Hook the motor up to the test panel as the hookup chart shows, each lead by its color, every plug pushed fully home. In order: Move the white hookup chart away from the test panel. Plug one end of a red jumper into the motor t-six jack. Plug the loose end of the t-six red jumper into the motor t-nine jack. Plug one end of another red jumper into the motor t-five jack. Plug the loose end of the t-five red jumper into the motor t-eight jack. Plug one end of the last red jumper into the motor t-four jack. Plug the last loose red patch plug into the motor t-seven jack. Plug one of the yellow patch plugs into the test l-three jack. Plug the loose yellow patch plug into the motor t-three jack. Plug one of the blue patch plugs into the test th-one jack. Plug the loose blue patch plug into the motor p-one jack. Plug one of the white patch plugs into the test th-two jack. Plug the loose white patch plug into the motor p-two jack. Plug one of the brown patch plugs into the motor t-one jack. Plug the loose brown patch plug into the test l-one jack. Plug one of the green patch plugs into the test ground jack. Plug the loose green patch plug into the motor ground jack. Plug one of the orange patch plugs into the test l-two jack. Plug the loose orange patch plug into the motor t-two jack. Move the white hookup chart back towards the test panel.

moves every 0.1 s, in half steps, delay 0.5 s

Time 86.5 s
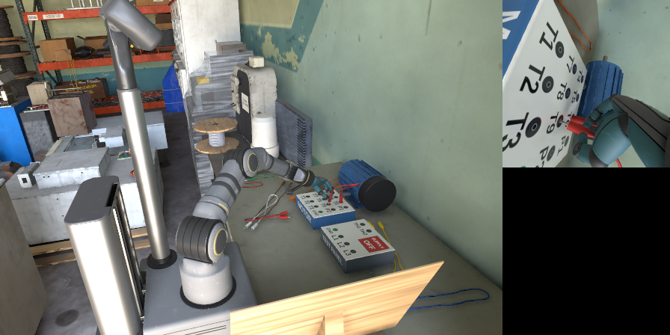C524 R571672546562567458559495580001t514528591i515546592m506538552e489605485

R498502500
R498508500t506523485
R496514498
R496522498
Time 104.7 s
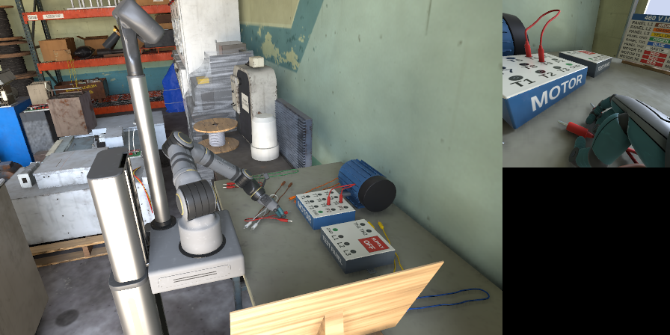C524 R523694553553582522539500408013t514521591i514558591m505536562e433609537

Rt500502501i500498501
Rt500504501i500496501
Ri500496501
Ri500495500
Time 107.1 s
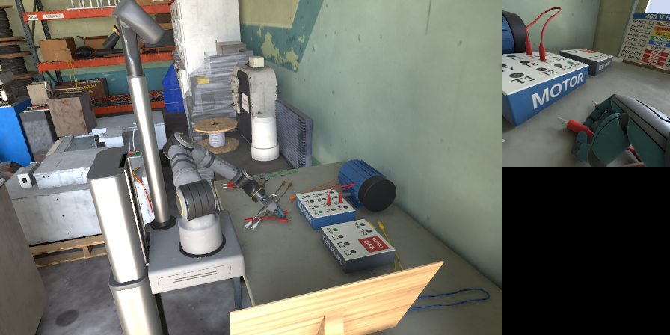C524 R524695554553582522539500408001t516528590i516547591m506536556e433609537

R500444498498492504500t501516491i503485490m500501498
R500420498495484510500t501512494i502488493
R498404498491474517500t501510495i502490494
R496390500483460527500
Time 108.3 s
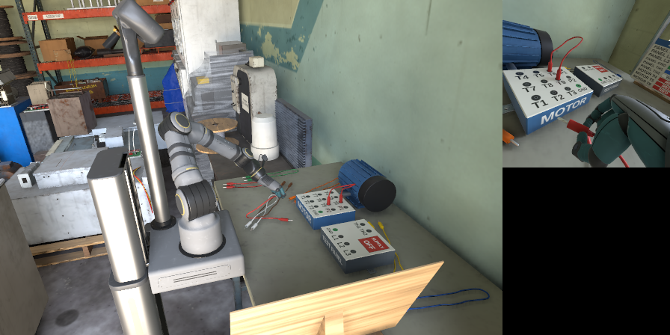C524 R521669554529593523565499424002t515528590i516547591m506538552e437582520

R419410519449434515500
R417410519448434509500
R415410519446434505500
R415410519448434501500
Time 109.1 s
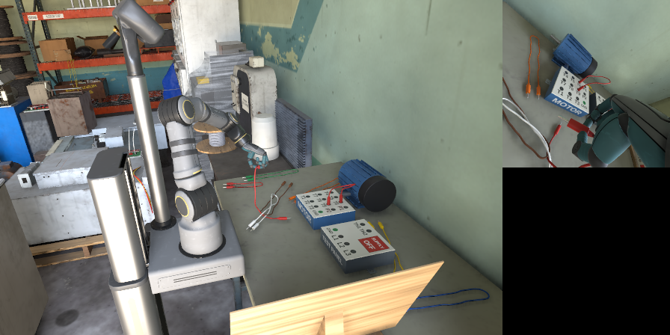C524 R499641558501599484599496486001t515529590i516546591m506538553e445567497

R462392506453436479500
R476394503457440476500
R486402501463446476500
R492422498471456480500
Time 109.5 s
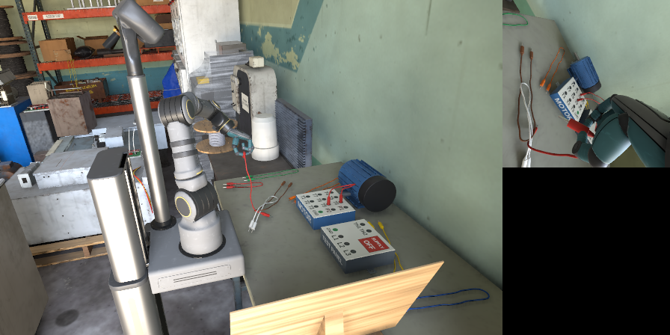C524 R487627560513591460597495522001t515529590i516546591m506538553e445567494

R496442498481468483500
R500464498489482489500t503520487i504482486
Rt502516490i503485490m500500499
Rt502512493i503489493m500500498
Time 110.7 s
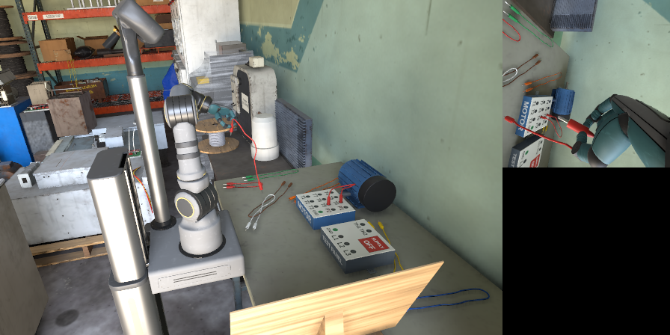C524 R481601561554567449573494569002t515528590i515547592m506538552e450565488

R504490498
R504482498
R504472498
R506470496500502500500
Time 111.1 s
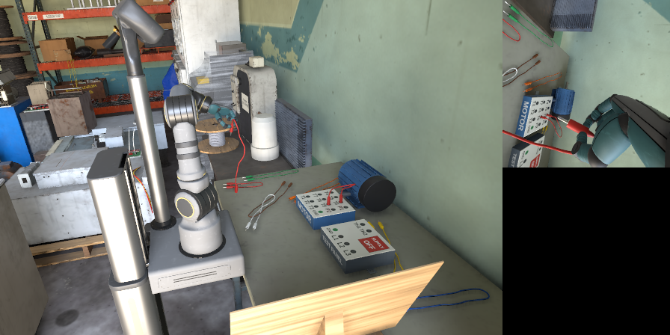C524 R481601561554567449573494569002t515528590i515547592m506538552e450565488

R516488491498510500500
R531516482498516500500
R558552469500526500500
R584580455500532500500
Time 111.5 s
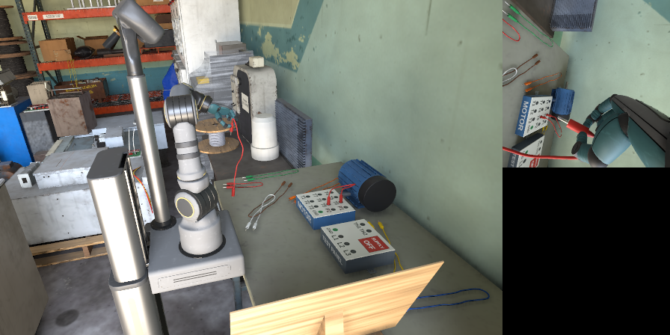C524 R481600561554567449573494569002t515528590i515547592m506538552e451565488

R603600446500536500500
R611612442500536500500t502513494i503488492
R607620450500532500500t502516492i503486490e474510534
R602626460502528502500t503518490i504484488
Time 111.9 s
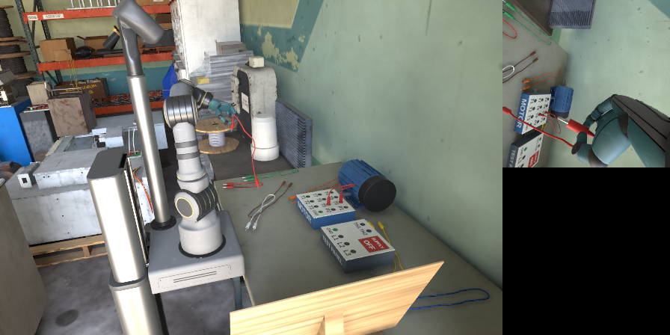C524 R483599560551566446576495565002t515528590i516547592m506538552e450565489

R599626478502520502500t502519489i504482487
R600622492t503521487i505481485
R606616504502506500500t503522486i505480484
R615608510
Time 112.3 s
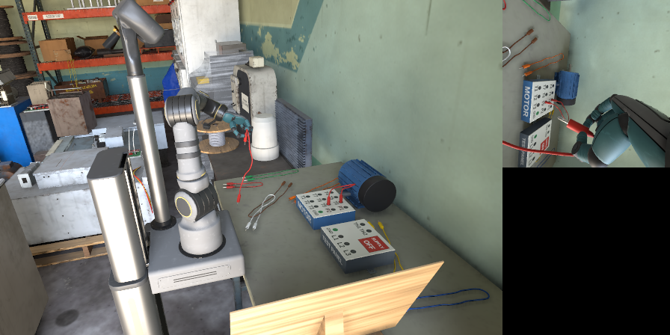C524 R497613552541566437586495550002t515528590i515547592m506538552e450565491

R623600513
R627594515
R629586517
R629580517
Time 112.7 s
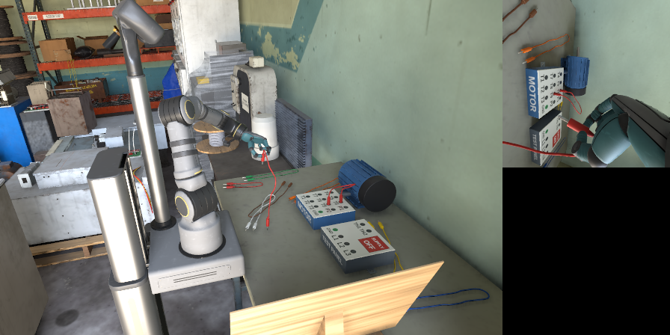C524 R512632549533566433591495540001t516528590i516546591m506538552e443570504

R627572515
R623564515
R619556515
R617550515
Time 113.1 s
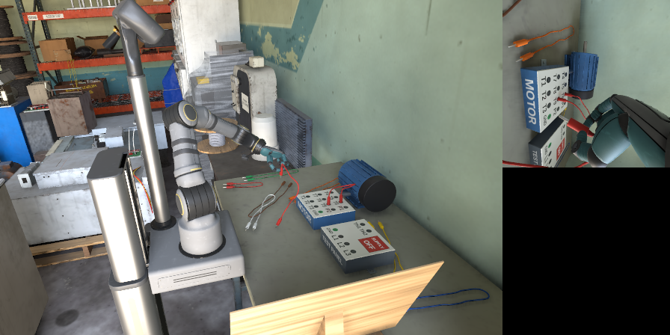C524 R529647551533566432592495539001t516529590i516546591m506538552e446580520

R613542516
R607536514
R599528514
R593520513
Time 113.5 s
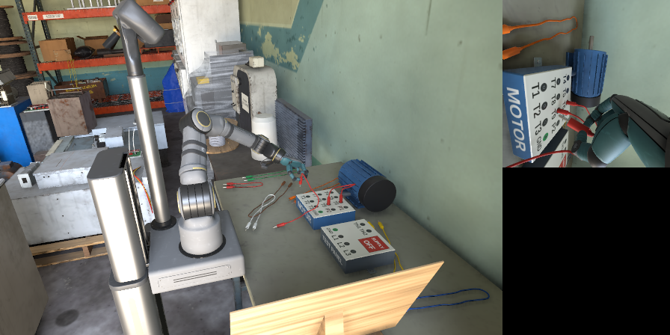C524 R548658553532566432592495539001t516529590i516546591m506538552e456590531

R583516513
R573514510
R556512507
R540512504
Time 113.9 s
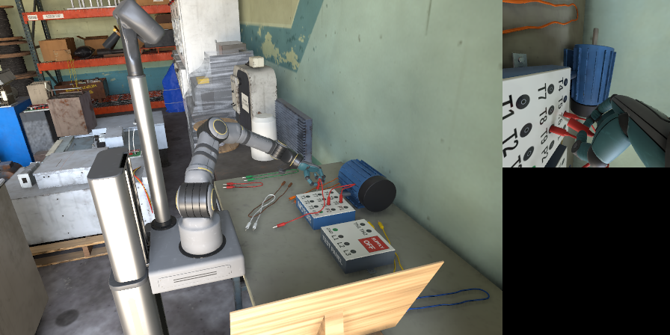C524 R565664555532566433592495539001t516529590i516546591m506538552e469600535

R522508503t501518489i504483487
Rt501514493i503486491m500500499
Rt500510496i502490494
Rt500510495
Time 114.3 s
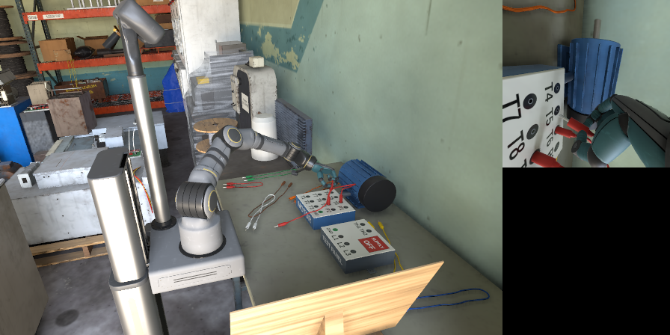C524 R577667557533566433592495540001t516529590i516546591m506538552e479607535

hold
hold
hold
hold
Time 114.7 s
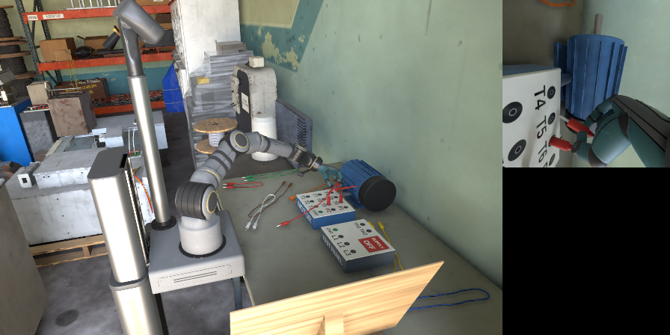C524 R581668558533567433592495540001t516528590i516547592m506538552e482609534

hold
hold
hold
hold
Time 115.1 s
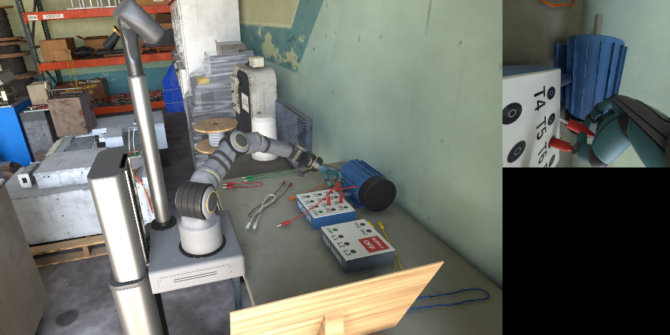C524 R581669558533567433591495540002t515528590i517547592m506538551e482609534

hold
hold
R504506494
R505512490
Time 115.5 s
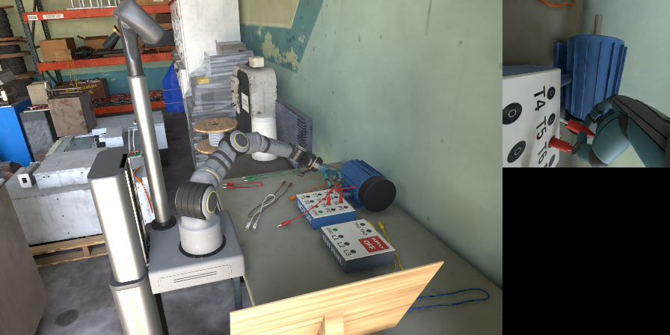C524 R581669558533567433591495540002t515528590i517547592m506538551e482609534

R507512488
hold
hold
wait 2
R500500498
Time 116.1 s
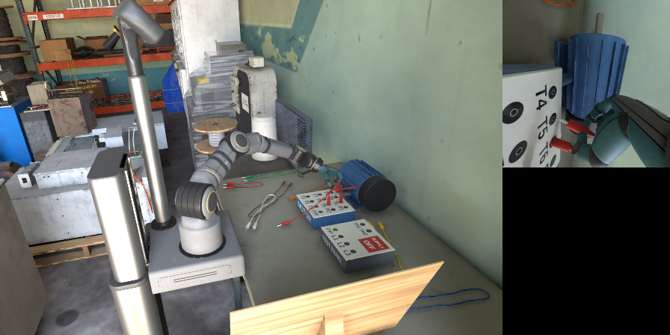C524 R581670557533567433591495540002t515528590i517547592m506538551e482610534

R500502498
R500506498t502511495m500500501
R500506498
R500506500
R500506500
R496508504
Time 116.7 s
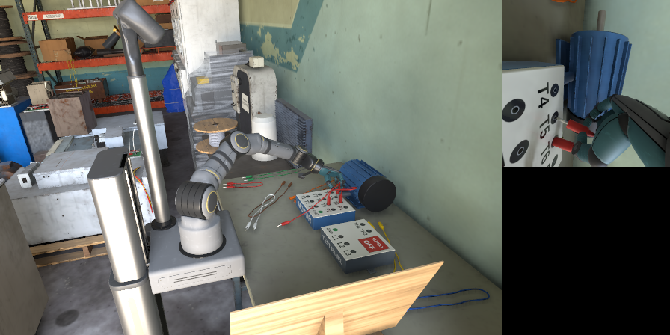C524 R582670556533567433591495540002t515528590i517547592m506538551e482610534

R494508508
R491506513
R491506513t503512494i502488493
R493506510t503514493i502486491
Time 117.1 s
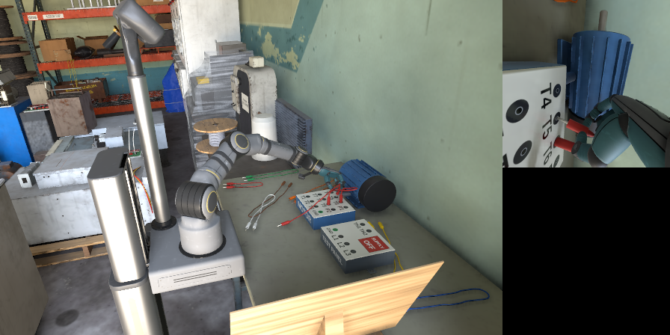C524 R582671556533567433591495540002t515528590i517547592m506538552e482610535

Rt504517491i503485489
Rt504519489i504483488
Rt504521487i504482486
Rt504523485i505480484
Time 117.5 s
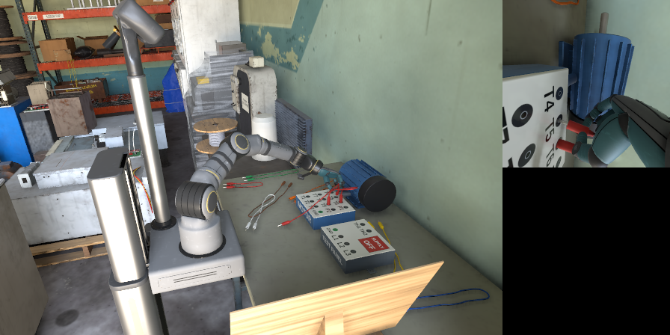C524 R581672558533567433591494540002t515528590i517547592m506538552e482611535

Rt503523485
Ri505479484
hold
hold
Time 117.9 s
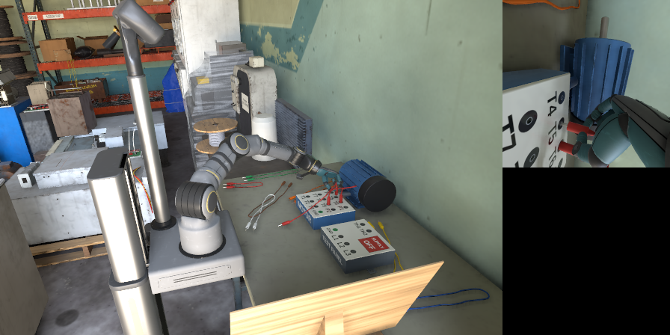C524 R580672559533567433591494540002t515528590i516546591m506538552e482612535

hold
R500504498
R500510498
R500516498
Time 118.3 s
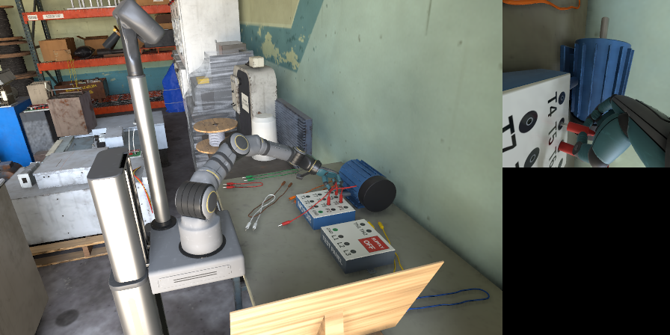C524 R580672559533566433591494540001t514528591i515547592m506538552e482612535

R500524498
R500528498
R498530498
R500534498
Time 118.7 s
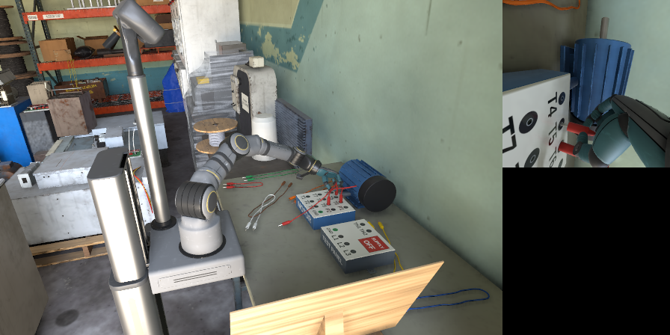C524 R580672559533567433591494540001t514528591i515547592m506538552e482612535

R500534498
R500530498
R500530496
R500526496
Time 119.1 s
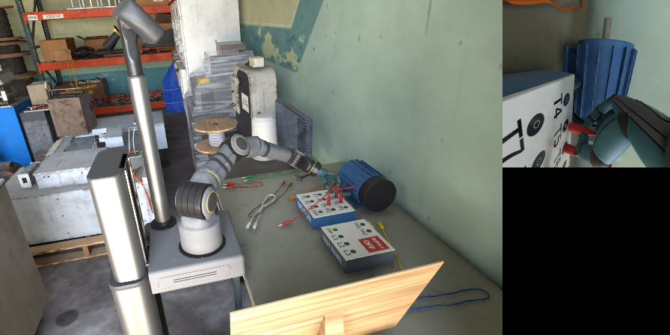C524 R580675559534566433591494540001t512529590i515547592m506538552e482613536

R502518498
R504508498
R504506498
hold
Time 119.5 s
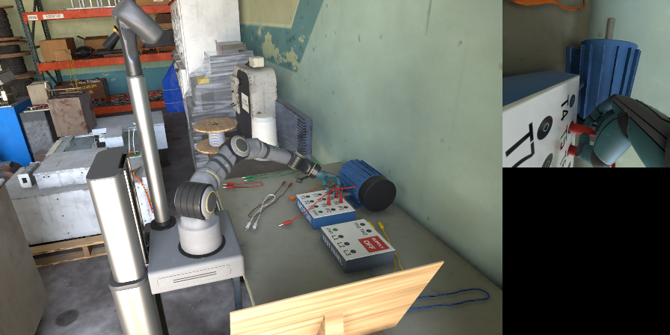C524 R580676559534567434591493540001t511529589i515547592m506538552e482615536

hold
hold
R502504498t504513494i503487492
R502502498t500501500i500498500
Rt500499500i500501500
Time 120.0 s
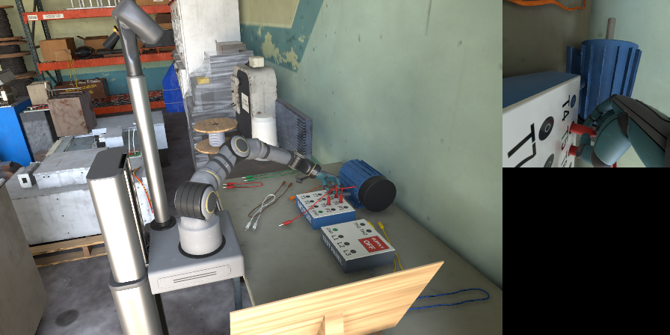C524 R580676559534567434591494540001t510529589i515547592m506538552e482614536

R502502496t500498500i500501500
Ri500502499
R502500498t500498500i500502500
R500496502t501492500i499510499m500499503
R497490510t502487501i498513499m500498506
R489476521t503490501i499510499m500499507
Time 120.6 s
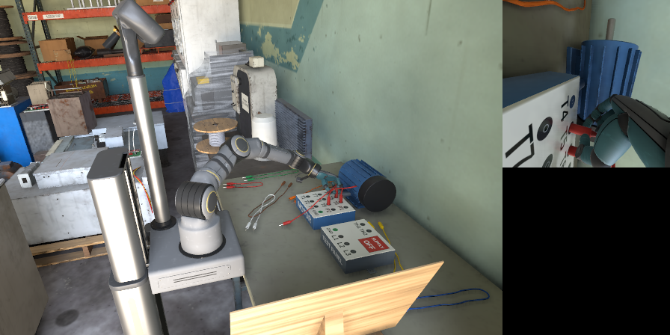C524 R580676559533567433591494540003t510527590i515548593m506538552e482614536

R484458529t502497501i499504500m500499506
R478434533504496504500t502502500m500500504
R472414528510492505500m500500503
R465390512521484513500
